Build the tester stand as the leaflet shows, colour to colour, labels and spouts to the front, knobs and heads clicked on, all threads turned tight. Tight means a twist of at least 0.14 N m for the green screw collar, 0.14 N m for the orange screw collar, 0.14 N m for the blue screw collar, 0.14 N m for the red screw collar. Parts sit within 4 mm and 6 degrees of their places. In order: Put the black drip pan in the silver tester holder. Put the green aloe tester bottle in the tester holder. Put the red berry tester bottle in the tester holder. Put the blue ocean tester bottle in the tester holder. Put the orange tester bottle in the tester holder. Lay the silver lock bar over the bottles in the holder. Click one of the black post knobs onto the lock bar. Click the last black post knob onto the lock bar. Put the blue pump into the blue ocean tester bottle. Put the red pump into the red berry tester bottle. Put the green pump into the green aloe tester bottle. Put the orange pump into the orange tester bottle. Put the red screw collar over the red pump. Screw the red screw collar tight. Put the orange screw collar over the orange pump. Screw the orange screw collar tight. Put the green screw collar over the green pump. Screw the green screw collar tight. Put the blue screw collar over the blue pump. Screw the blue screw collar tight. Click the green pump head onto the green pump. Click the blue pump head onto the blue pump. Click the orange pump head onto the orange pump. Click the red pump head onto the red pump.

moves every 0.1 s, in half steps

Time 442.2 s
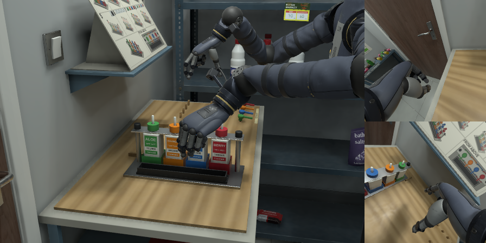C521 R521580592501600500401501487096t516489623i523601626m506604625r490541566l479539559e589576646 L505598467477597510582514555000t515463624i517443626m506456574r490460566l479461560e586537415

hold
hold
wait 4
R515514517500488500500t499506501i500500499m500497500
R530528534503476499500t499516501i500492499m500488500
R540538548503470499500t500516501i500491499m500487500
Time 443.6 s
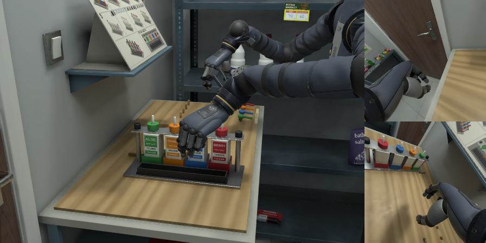C521 R536596610499600504415502447053t515513624i523581625m507582625r490541566l479539559e616578665 L505598467477597510582514555000t515463624i517443626m506456574r490460566l479461560e586537415

R543544551502464501500i500497500m500496500
R542544552502466501500t500504500i500497500
R543544551503464499500t500501500i500499500
R543542551503464499500t500506499i500497500m500497499l500500499
R543544551502464501500t500499500i500501500m500499500l501500500
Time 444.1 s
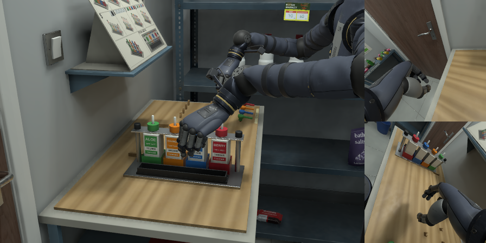C521 R548608625497600505438503422044t515518624i523577625m507578625r490541566l479539559e634572673 L505598467477597510582514555000t515463624i517443626m506456574r490460566l479461560e586537415

R545546554502464501500
R549550559502464501500l500500501
R551550560502464501500
R547548555503464502500
R542544549503462502500
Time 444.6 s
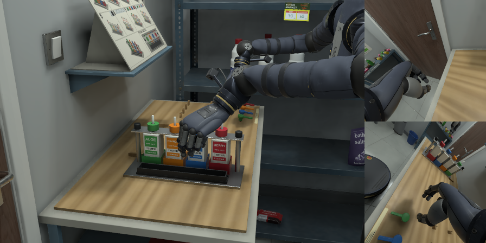C521 R561621640494600506468503405046t515517624i523578625m507577625r490541566l478539560e645566676 L505598468477597510582514555000t515463624i517443626m506456574r490460566l479461560e586537415

R530538537501464503500
R521532526501466503500
R511526517502474501500
R503520507503482499500
R502512501
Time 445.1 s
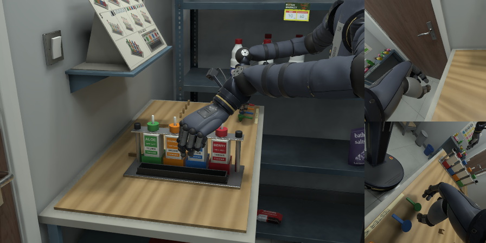C521 R566630647490599504495504400046t515517624i523578625m507577625r490541566l478539560e645568675 L505598467477597510582514555000t515463624i517443626m506456574r490460566l479461560e586537415

R500504500500498500500
hold
hold
hold
R502504501498502506500t500505500i500496500m500495500
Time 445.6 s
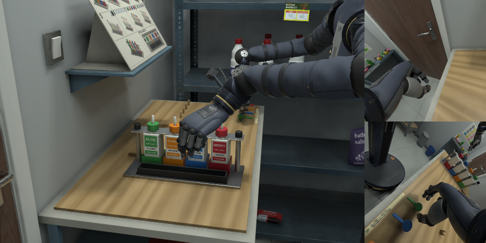C521 R566630647490599504495504400046t515517624i523578625m507577625r490541566l478539560e645568675 L505598467477597510582514555000t515463624i517443626m506456574r490460566l479461560e586537415

R503510502496502509500
R502520501t500505500i500496500m500495500
R496528502t500504500i500496500m500495500
R494530501t500504500i500496500m500495500
R497528501t500504500i500496500m500495500
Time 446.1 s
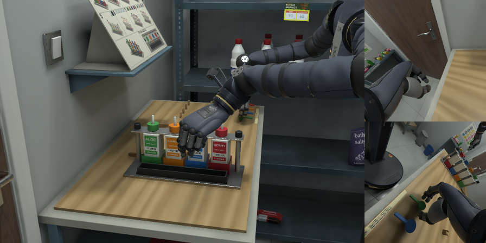C521 R565637647486599502495502400031t515524624i523571625m507569625r490541566l478539560e646571674 L505598467477597510582514555000t515463624i517443626m506456574r490460566l479461560e586537415

R497518501t500504500i500496500m500495500
R500508500t500504500i500496500m500495500
Rt500504500i500496500m500501500
Rt500504500i500496500
Rt500505500i500496500
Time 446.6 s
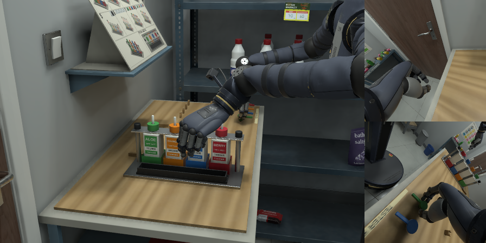C521 R565638647486599503495502400023t515528625i524566625m507567625r490541566l478539560e645572673 L505598467477597510582514555000t515463624i517443626m506456574r490460566l479461560e586537415

Rt500501500i500501500m500499500
Rt501511496i499495498m499493498r500500499l501500498
Rt502522492i498489497m499488496r500500497l501500497
Rt503525490i498487496m499487495
Rt502519494i499490497m500490496r500500497l501500497
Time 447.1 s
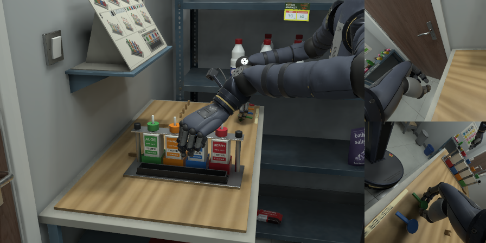C521 R565638647486599503495502400019t516531624i523565625m506566625r490540563l479539557e645572673 L505598467477597510582514555000t515463624i517443626m506456574r490460566l479461560e586537415

R498498499i499489497m500490496r500500497
R498480499l501501497
R494460494500502500500r500500497
R478450478500510500500
R460450459500520500500r500501497l500500498
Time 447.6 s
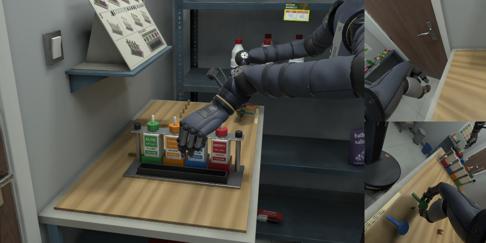C521 R562630644487599503489502401019t516531624i524565625m506566625r490540559l480540554e645570674 L505598468477597510582514555000t515463624i517443626m506456574r490460566l479461560e586537415

R445454442498526499500
R436460433499530497500
R431464430499532497500t501519494r499501498l500501499
R432466428497534498500t501521493m500489496
R435468425497534498500
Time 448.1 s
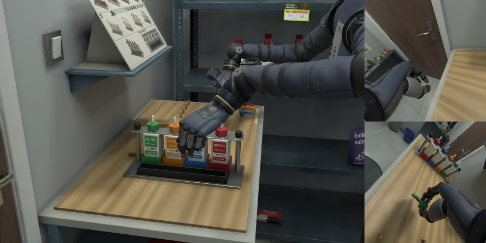C521 R544620625491599506460501408019t515531624i524565625m506566625r490542557l479541552e632577670 L505598467477597510582514555000t515463624i517443626m506456574r490460566l479461560e586537415

R435472425498534499500t501524491i498488496m500488495r500501499l500501499
R436474423498536499500t502527489i498486495m499487494
R437476422498536499500t502528489m499486494r500501499
R438478423497536498500i498486495
R438478423497536498500
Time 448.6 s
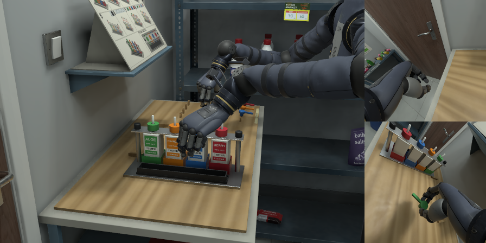C521 R527613604495600506432501426019t515531624i524564625m506565625r490543556l478542551e613584658 L505598467477597510582514555000t515463624i517443626m506456574r490460566l479461560e586537415

R438480423498536499500
R438480423497536501500
R438478423497536501500
R440478421498534499500
R438476423497534501500
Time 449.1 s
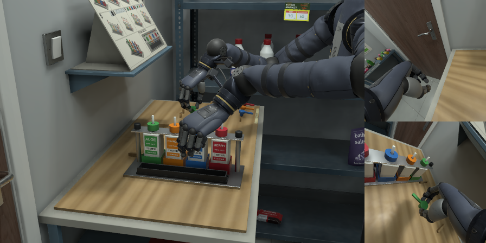C521 R510607582498600505412501453019t515531624i524564625m506565625r490543556l478542551e593586639 L505598467477597510582514555000t515463624i517443626m506456574r490460566l479461560e586537415

R438474423497534501500
R437474425497534501500
R437472425497534501500
R438470427497534501500
R439470426497532501500e445446417
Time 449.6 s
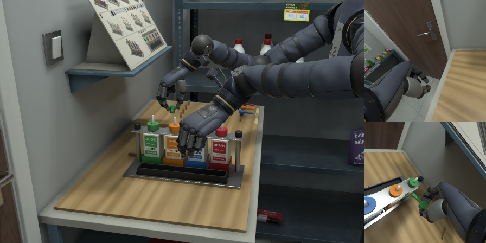C521 R492599561500600502401500484019t515531624i524564625m506565625r490543556l478542551e577580615 L505598467477597510582514555000t515463624i517443626m506456574r490460566l479461560e586537415

R439470426497530501500e443424431
R440472431497530501500e446410433
R448478444497526501500e461416440
R461484457499520502500e475432447
R478492478499512502500e488462471
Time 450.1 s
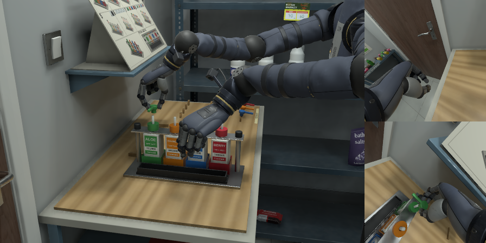C521 R479593545500600501400500507019t515531624i524564625m506565625r490543556l478542551e565559597 L505598467477597510582514555000t515463624i517443626m506456574r490460566l479461560e586537415

hold
Rt503525491i498487496m500487495
Rt502519494i498490497m500490497
hold
hold
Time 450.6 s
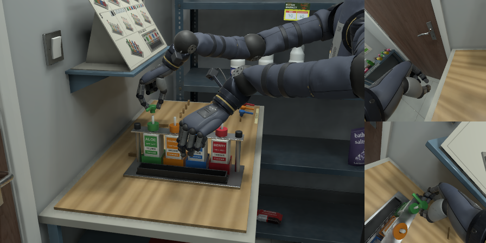C521 R479593545500600500400500508019t515530624i523564625m506565625r490543556l478542551e564557596 L505598468477597510582514555000t515463624i517443626m506456574r490460566l479461560e586538415

R499500497506498499500t502520493
R499502497511496498500e496480488
R498506499
R500512500503498499500e497494501
R501514498e498496503
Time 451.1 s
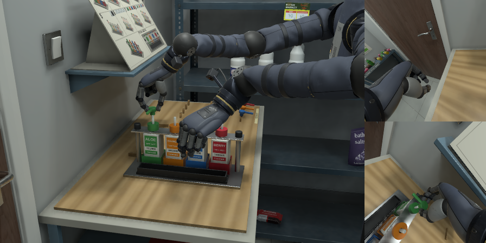C521 R478595545501600506400500505019t515531624i523564625m506565625r490543556l478542551e564555594 L505598467477597510582514555000t515463624i517443626m506456574r490460566l479461560e586537415

R499508502e498492506
R500506500e499494504
R502508501e499496504
R502508501e499496504
R502510501t502522492i499488496m500489495e498496503
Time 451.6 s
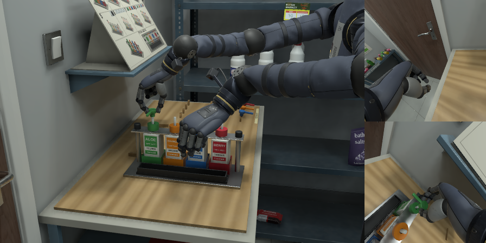C521 R478596545500600506400500505019t515531624i523564625m506565625r490543556l478542551e563553595 L505598467477597510582514555000t515463624i517443626m506456574r490460566l479461560e586537415

R500512500t502525490i499487495m500487494e499498502
R500512500t503528489i498485495m500486494e499496502
Ri498486495
hold
R502508501
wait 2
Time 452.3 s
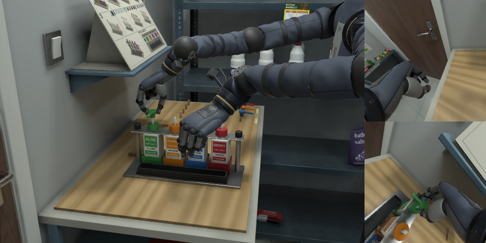C521 R478597545500600506400500505019t515531624i524564625m506565625r490543556l478542551e563552596 L505598467477597510582514555000t515463624i517443626m506456574r490460566l479461560e586537415

R502514501
R502522501e500504500
R502526501e501500503
R501528503e498502499
R499526502e501506498
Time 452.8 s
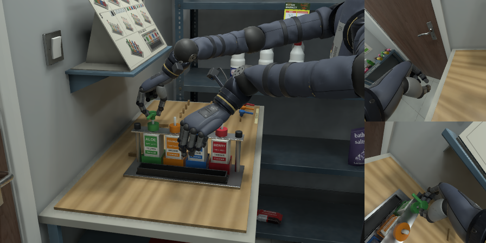C521 R478599545500600506400499505019t515531624i524564624m506565624r490543556l478542551e563551596 L505598467477597510582514555000t515463624i517443626m506456574r490460566l479461560e586537415

hold
hold
hold
hold
R502518501t502515496i499493498m500493498
Rt500501500i500499500m500499500e497498501
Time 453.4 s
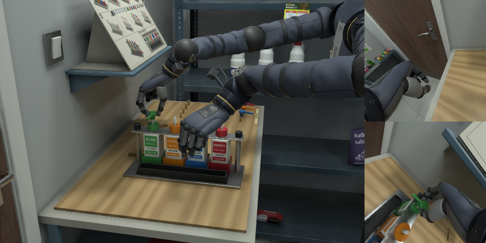C521 R478599545500600506400499505019t515530624i524564625m506565625r490543556l478542551e562551596 L505598467477597510582514555000t515463624i517443626m506456574r490460566l479461560e586537415

R500516500t500498500i500501500m500501500
R502510501t500497500i500503500m500502500e498492503
R500482500t500497500i500504500m500504500e496474507
R504450501t500492500i500507500m500507500r500499502l500499501e492460512
R529458503m500507500r500498506l501497503e495472533
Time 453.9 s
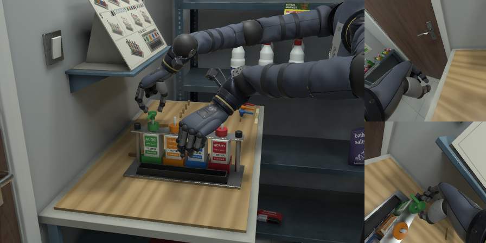C521 R479594545500600506400500505032t514524624i524570625m506571625r490542557l478541551e561545598 L505598467477597510582514555000t515463624i517443626m506456574r490460566l479461560e586537415

R554478505i500504500m500503500r500499504l501498505
R570476511t501498500i500502501r500499503l500499504
R578464516r500499505l500500502
R576464527r500499505l500501503
R563478532m500500501
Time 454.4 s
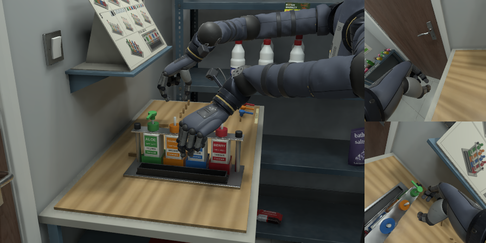C521 R498587550500600506400499505038t515520624i524573626m506573625r490540565l478539557e562543615 L505598467477597510582514555000t515463624i517443626m506456574r490460566l479461560e586537415

R529504529r500500502l500500503e507500536
R498528521i500501500e504508515
R489524509
Rl501500501
R500500500
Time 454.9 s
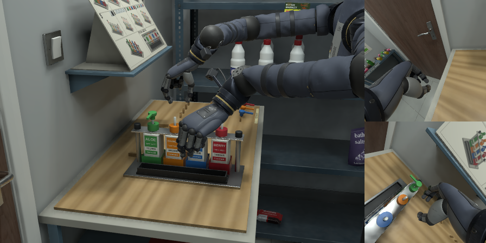C521 R499590553501600506400500505038t515520624i524574626m506573626r490540566l479539559e564544620 L505598467477597510582514555000t515463624i517443626m506456574r490460566l479461560e586537415

hold
hold
hold
R497500501
hold
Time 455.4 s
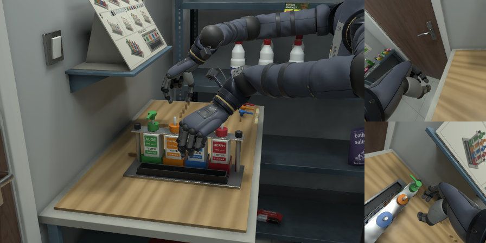C521 R499590553501600506400500505038t515520624i524574626m506573626r490540566l479539560e564544620 L505598467477597510582514555000t515463624i517443626m506456574r490460566l479461560e586537415

hold
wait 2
B500500503
B500500510
B500500518
B500500525
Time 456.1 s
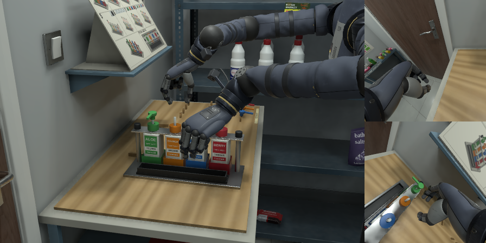C521 R499590550501600506400500502038t515520624i524574626m506573626r490540566l479539560e562544618 L507598464477597509581514558000t515463624i517443626m506456574r490460566l479461560e590537413

L502500497 B500500531
R501500498 B500500538
R501500498 B500500545
B500500550
L501500498 B500500555
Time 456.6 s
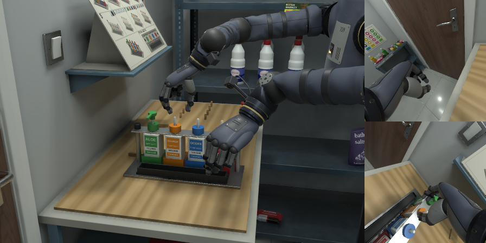C521 R499590526500600506401500487038t515520624i524574626m506573626r490540566l479539560e551544604 L521598443476597505571514569000t515463624i517443626m506456574r490460566l479461560e610537405

R501498498 B500500561
B500500566
L503500499 B500500570
R501500498 B500500573
B500500576
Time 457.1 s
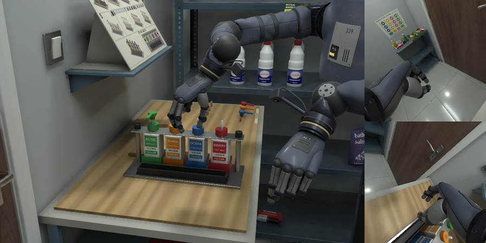C521 R508590488498600505407500462038t515520624i524574626m506573626r490540566l479539560e538544576 L550598413475597499551514585000t515463624i517443626m506456574r490460566l479461560e647537400

B500500579
L501498498 B500500581
B500500582
B500500583
B500500583
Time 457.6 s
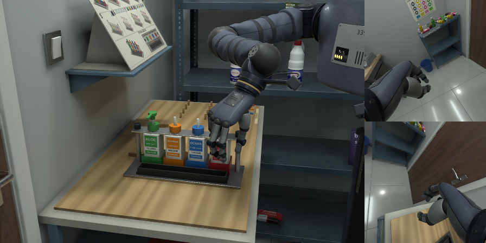C521 R531590448497600505423500436038t515520624i524574626m506573626r490540566l479539560e533544541 L595598389477597492522514596000t515463624i517443626m506456574r490460566l479461560e690537406

B500500583
L501500503 B500500581
B500500580
B500500577
B500500574
